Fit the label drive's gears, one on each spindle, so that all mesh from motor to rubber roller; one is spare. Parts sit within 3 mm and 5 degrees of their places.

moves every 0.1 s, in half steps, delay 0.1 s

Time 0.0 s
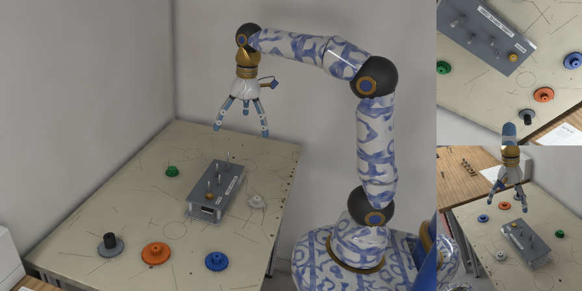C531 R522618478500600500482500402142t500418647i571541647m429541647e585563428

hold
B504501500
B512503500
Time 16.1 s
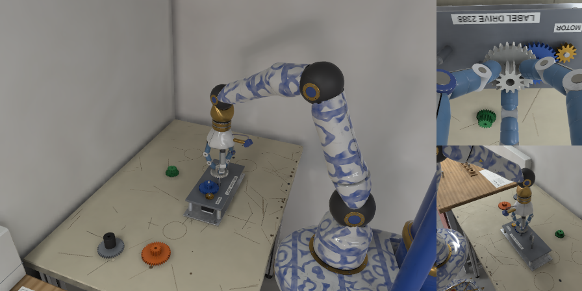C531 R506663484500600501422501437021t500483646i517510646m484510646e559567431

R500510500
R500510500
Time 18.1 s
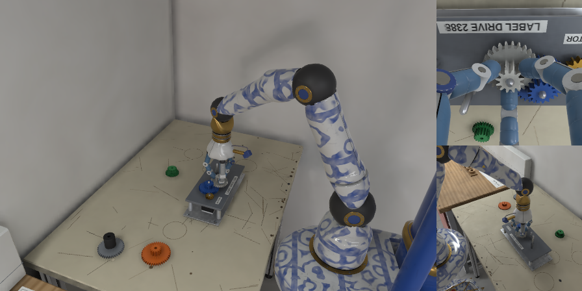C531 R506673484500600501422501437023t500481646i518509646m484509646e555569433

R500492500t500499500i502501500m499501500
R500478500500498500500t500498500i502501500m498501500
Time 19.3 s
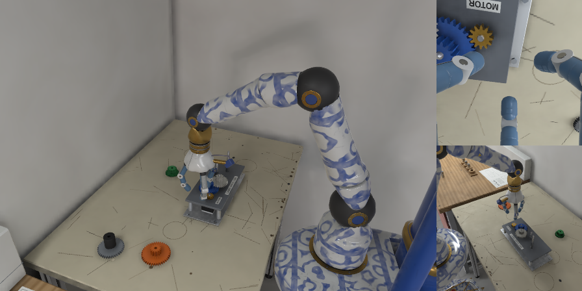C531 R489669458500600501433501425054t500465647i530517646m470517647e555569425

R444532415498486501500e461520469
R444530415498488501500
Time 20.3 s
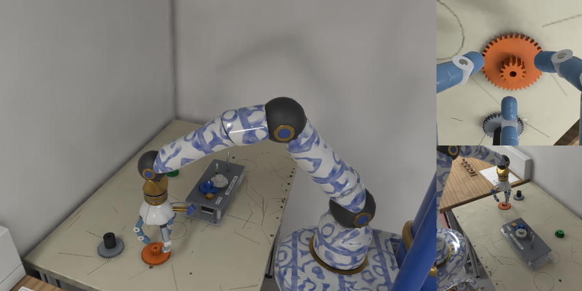C531 R464683420500600500450501414054t500465647i530517646m470517647e536581411

hold
R500500500
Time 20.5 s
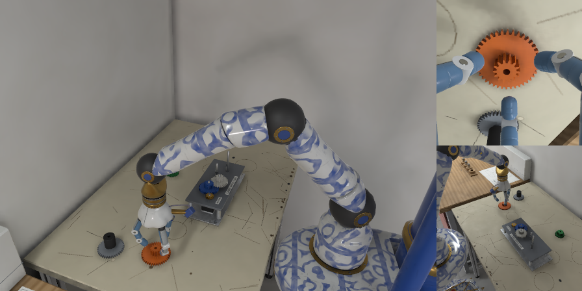C531 R464683419500600500450500413054t500465647i530517646m470517647e536581411

hold
R498502501t500503500i498499500m502499500
R494510502500496500500t500505500i496498500m504497500
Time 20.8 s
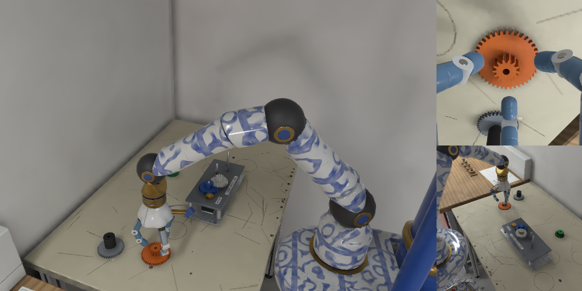C531 R464683419500600500450500413054t500465647i530517646m470517647e535582411

R491520504500494500500t500505500
R491526504500494500500t500505500i496498500m504498500
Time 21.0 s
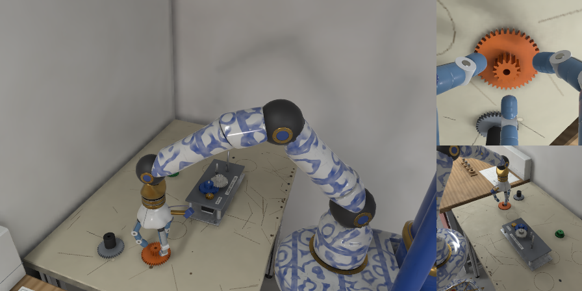C531 R463685419500600500452500412047t500469647i528516646m473515647e534583412

R492528503500494500500t500505500i496498500m505498500
R496522501t500505500i496498500m504498500
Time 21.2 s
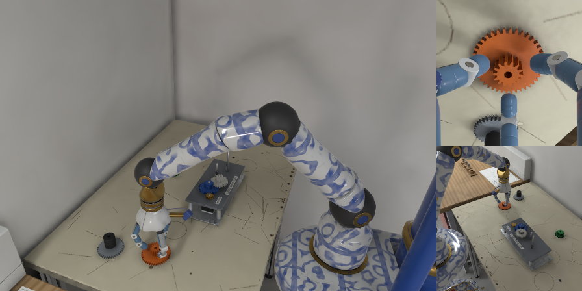C531 R462688420500600500454500411042t500472647i526515646m475515647e532584412

R498514501500498500500t500505500i496498500m504498500
R500508500t500505500i496498500m504497500
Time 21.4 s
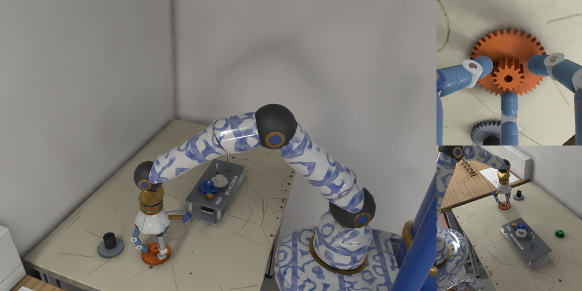C531 R462690420500600500455500411036t500475647i523513646m477513647e531585412

Rt500505500i496498500m504497500
R500500500t500505500i496498500m504497500
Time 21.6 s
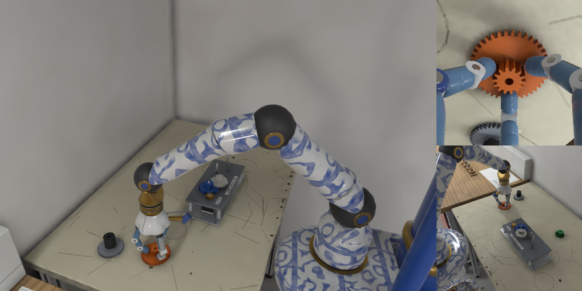C531 R462690420500600500455500411031t500478647i521512646m480512647e531585412

Rt500505500i496498500m505498500
Rt500501500i499500500m501499500
Rt500504498i495497498m505497497
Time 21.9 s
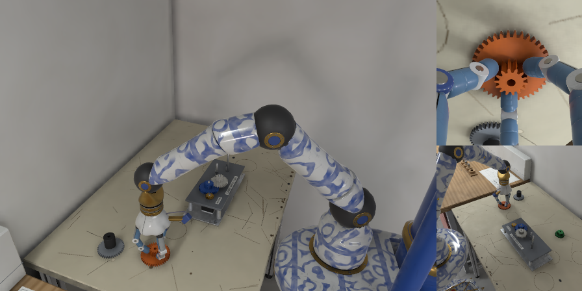C531 R462690420500600500455500411028t500480647i520512647m481511647e531585412

Rt500507497i491494496m509494495
Rt500509496i489493495m512493494
R500496500m511494495
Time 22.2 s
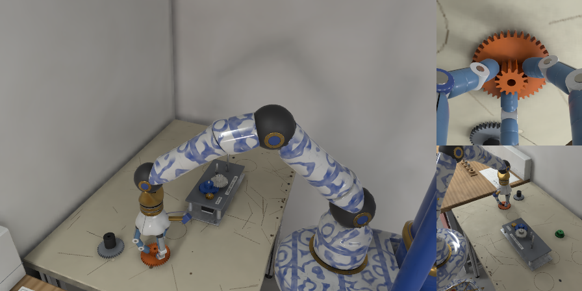C531 R462690420500600500455500411026t500480647i519511646m481510646e531585412

R501482502i490494495
R506464508500498500500
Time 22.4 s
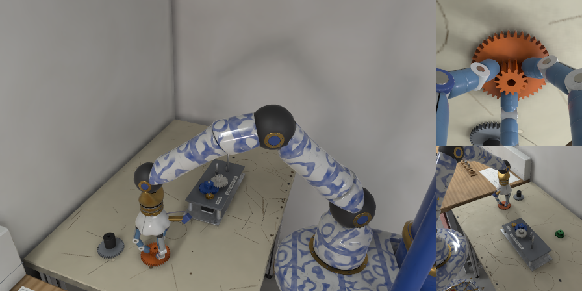C531 R462690420500600500455500411026t500481646i519511646m482510646e532585412

R517452527
R528446549500496500500
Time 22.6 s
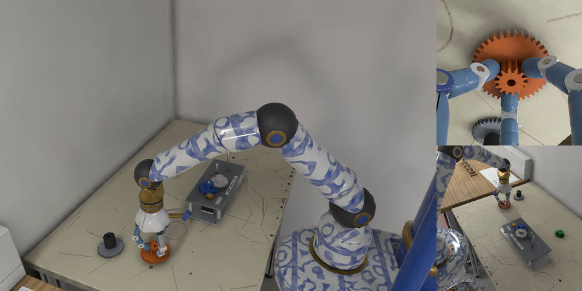C531 R462687420500600500455500411026t500481646i519511646m482511646e533584412

R538450571500494500500e537468525
R546460585499494498500e537470528
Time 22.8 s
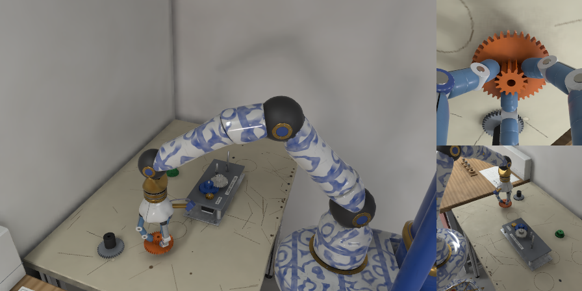C531 R466680427499600500457500410026t500481646i519511646m482511646e539578416

R548466588499494498500
R549466590502494499500
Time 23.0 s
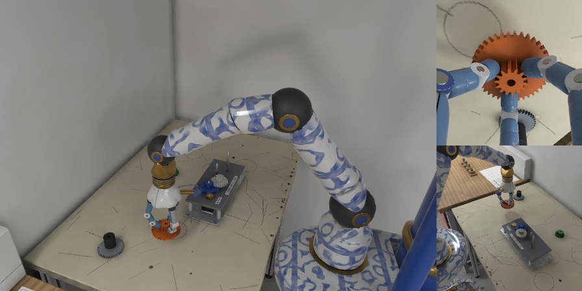C531 R470677434499600500458500409026t500481646i519511646m482511646e541577418

R549464590502494499500
R549464590502494499500
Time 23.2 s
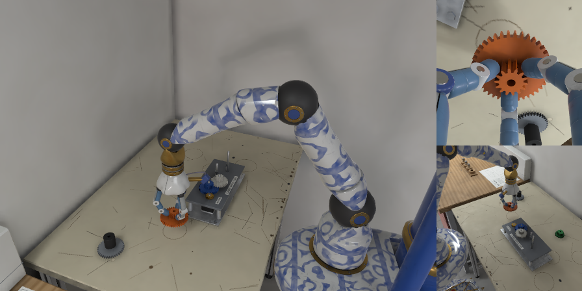C531 R475673444499600500461500408026t500481646i519511646m482511646e545574421

R549466590500494497500
R549466590500494500500
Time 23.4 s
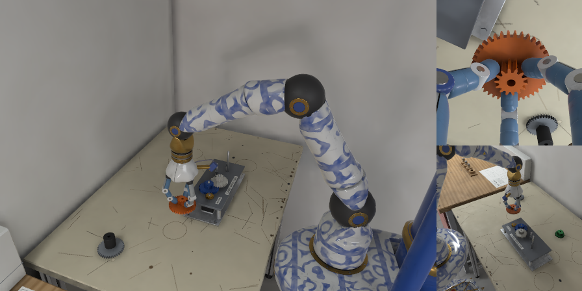C531 R481669456499600500463500407026t500481646i519511646m482511646e550571426

R549466590500494500500
R549466590502494499500
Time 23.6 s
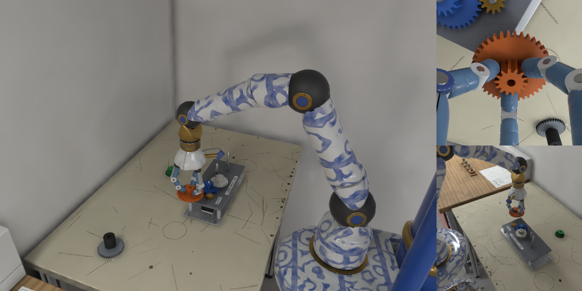C531 R486665465499600500465500406026t500481646i519511646m482511646e553570429

R548466588500494497500
R548466588502494499500
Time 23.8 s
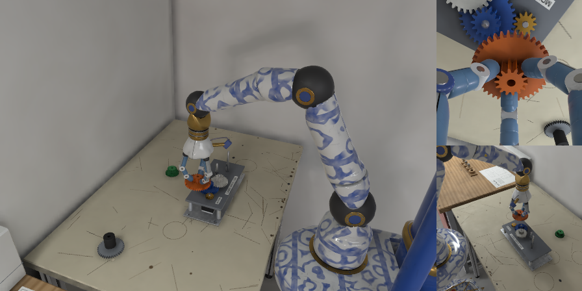C531 R492661475500600500468500405026t500481646i519511646m482511646e555569432

R546470585500494500500
R543476577500496500500
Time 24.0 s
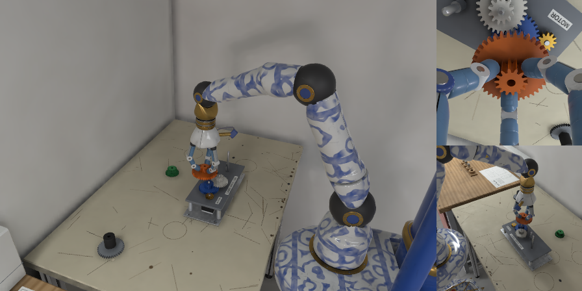C531 R497658484500600500470500405026t500481646i519511646m482511646e557569435

R534492564502496499500m510493495
R528508549502496499500
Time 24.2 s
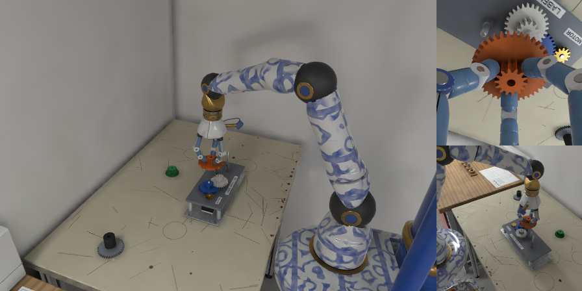C531 R501656492499600500471500404026t500481646i519511646m482511646e557570438

R515520528
R507524513
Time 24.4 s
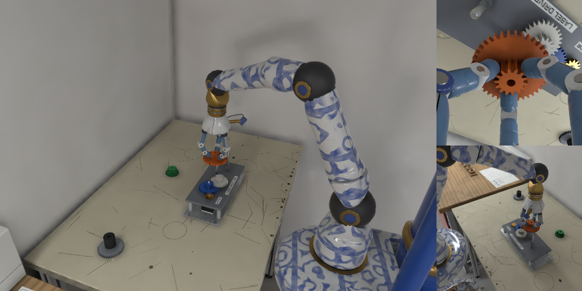C531 R503657496500600500472500404026t500481646i519511646m482510646e557570439

R501516502
hold
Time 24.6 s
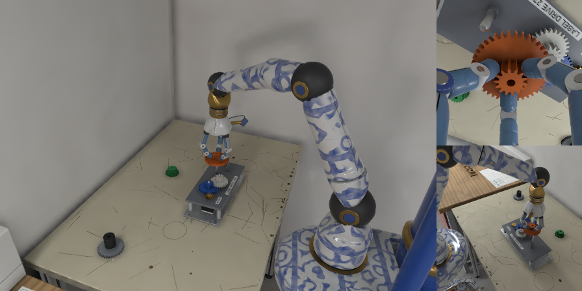C531 R504660497500600500473500404026t500481646i519511646m481510646e556571440

hold
hold
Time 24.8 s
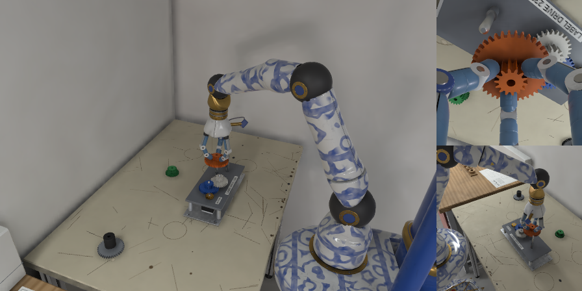C531 R504660497500600500473500404026t500481646i519511646m481510646e556571440

R500500500
R500504500502498499500
R503508500502496499500
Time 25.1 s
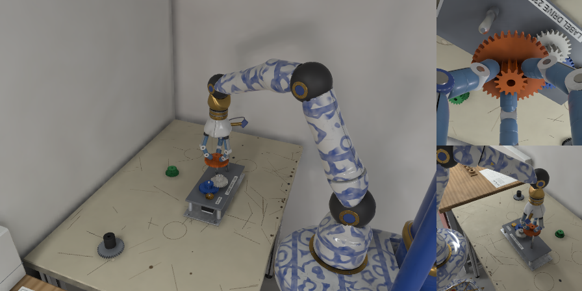C531 R504660497500600501473501404026t500481646i519511646m481510646e556571440

R501508502
R501508502
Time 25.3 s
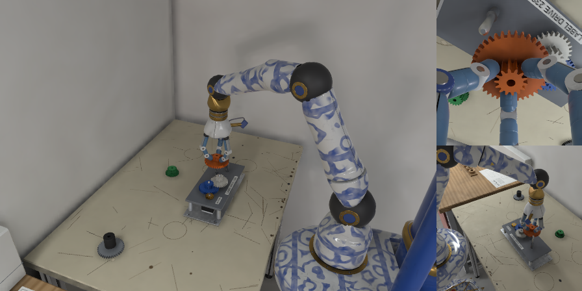C531 R504661497500600501474501403026t500481646i519511646m481510646e556571440

R500510500
R500510500
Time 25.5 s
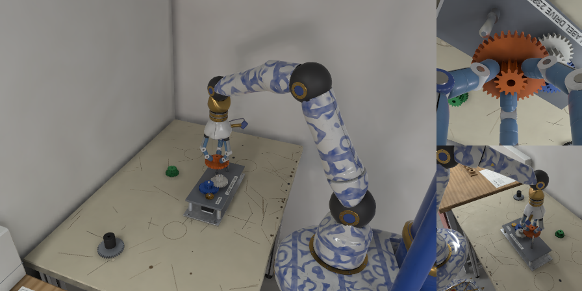C531 R504662497500600501474501403026t500481646i519511646m481510646e555571440

R500510500
R500510500
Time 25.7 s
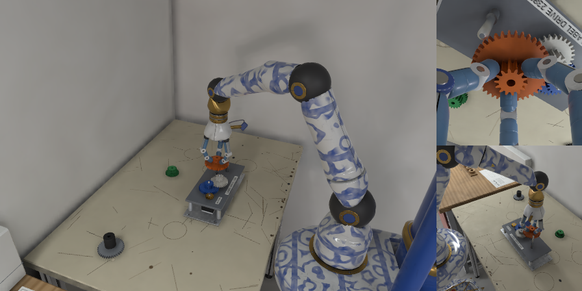C531 R504663497500600501474501403026t500481646i519511646m482510646e555571441

R500512500501500502500e494502495
R500512500
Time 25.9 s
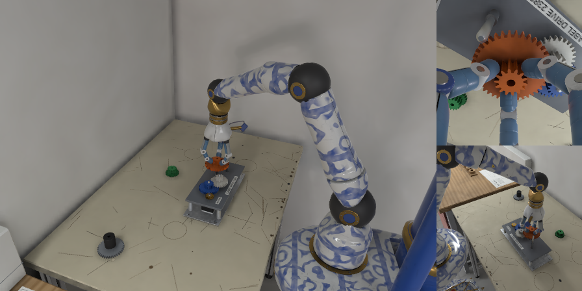C531 R504665497500600501474501403026t500481646i519511646m482510646e554571440

R499510498m510495496
R498510501
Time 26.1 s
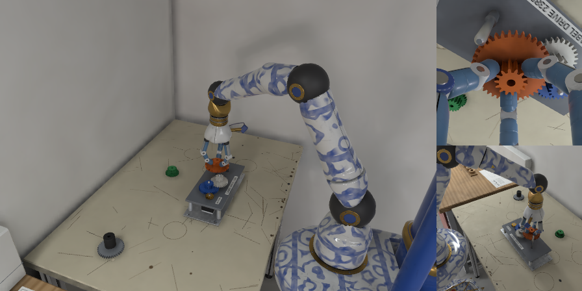C531 R504666497500600502474502403026t500481646i519511646m482510646e554572440

R500510500
R500512500
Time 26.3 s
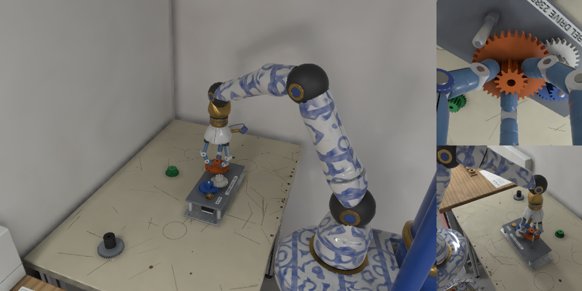C531 R504667498500600502474502403026t500481646i519511646m482510646e554572440

R500512500
R500510500
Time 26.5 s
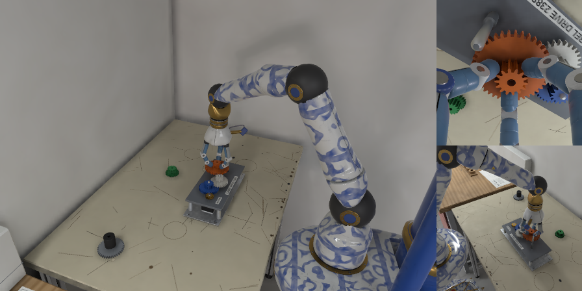C531 R504668497500600502474502403026t500481646i519511646m482510646e553572440

R500510500
R500510500
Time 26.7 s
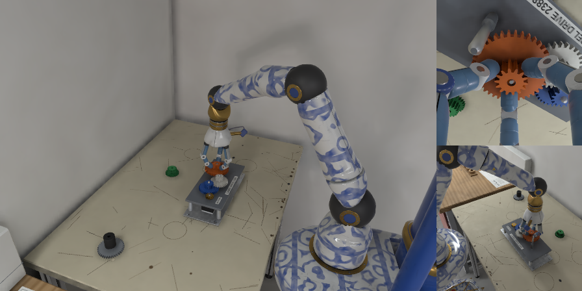C531 R504670497500600502474502403026t500481646i519511646m482510646e553572441

hold
hold
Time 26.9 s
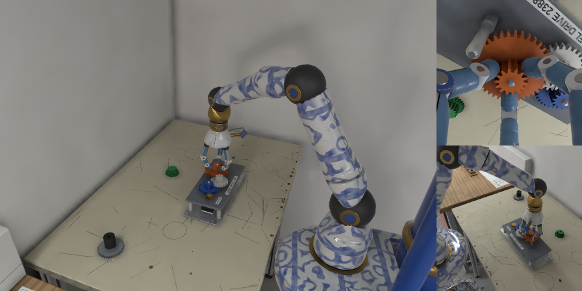C531 R504671497500600502474502403026t500481646i519511646m482510646e553573441

hold
Rt500504498i495497498m505497498
R500498500t500499500i499500500m501500500
R500496500i501500500m499500500
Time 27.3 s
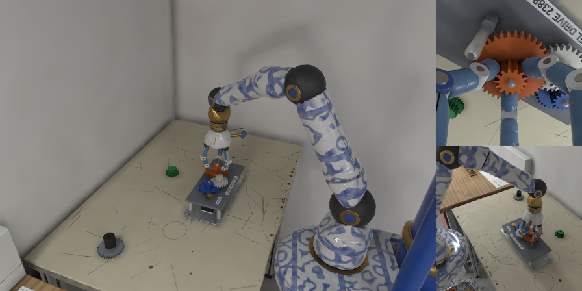C531 R504671497500600502474502403027t500480647i520511646m482511647e553573441

R500492500t500499500i501501500m499501500
R499478498t500498500i502501500m498501500
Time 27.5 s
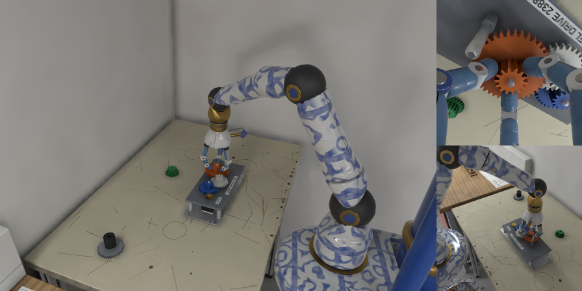C531 R504670497500600502474502403029t500479647i521512647m481511647e553573441

R495466496t500497500i502501500m498501500
R485462486500502500500t500491500i507504500m493504500
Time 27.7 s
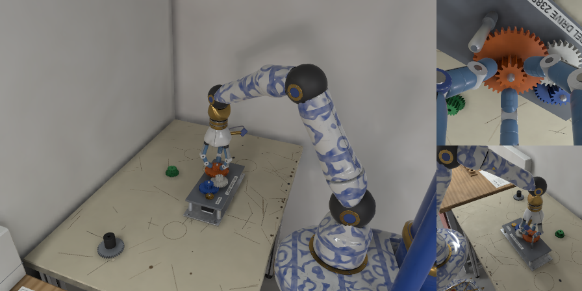C531 R504666497499600502474502403032t500477647i522512647m480512647e554572440

R471470469t500487500i510506500m490506500
R451486449498504501500i508505500m491505500
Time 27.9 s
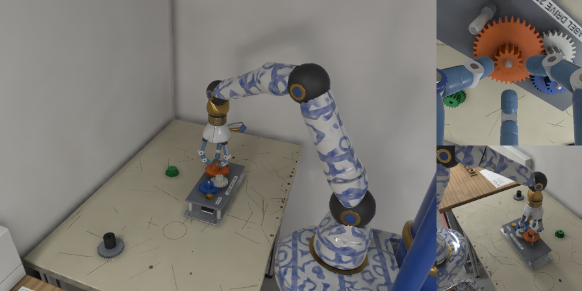C531 R501663494500600502473502404044t500470647i527515647m475514647e554571438

R437502437498504501500i504503500
R429512428498504501500
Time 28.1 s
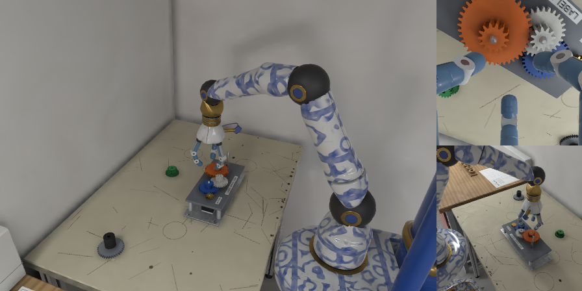C531 R495663488499600501472501404054t500465647i531518647m470517647e552572436

R425516426500506503500
R427516425500506503500
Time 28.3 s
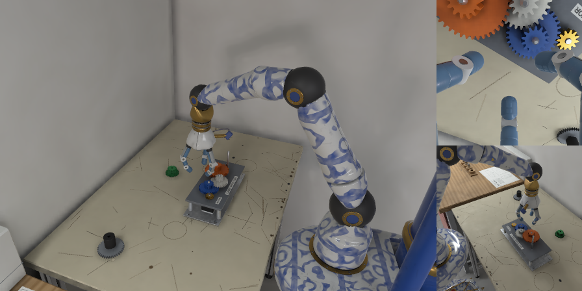C531 R489664482499600501471501404055t500464647i531518647m470517647e551572435

R427516425500506503500
R427516425
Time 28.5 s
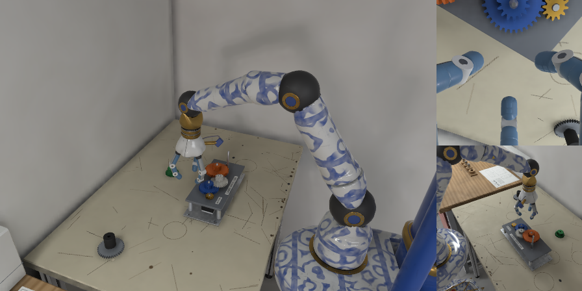C531 R481666474499600501468501405055t500464647i531518647m469518647e547574433

R426516427500504503500
R428516426500506503500e457528471
